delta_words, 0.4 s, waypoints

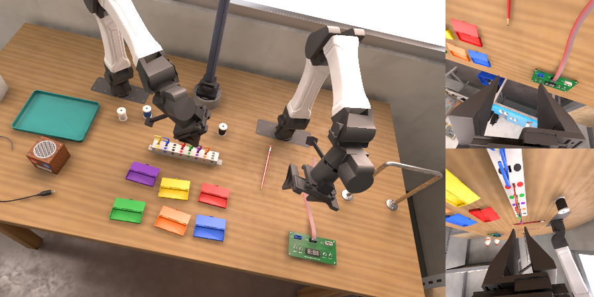R 21 743 482, 66 74 -11, 14 1 99, 18. L 303 718 330, -32 88 -35, 93 24 -27, 75. Camera 843, 12 84 53, 99 -14 0

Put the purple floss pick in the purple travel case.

R right 4 down 17 away 4 tipaway 1 cw 1
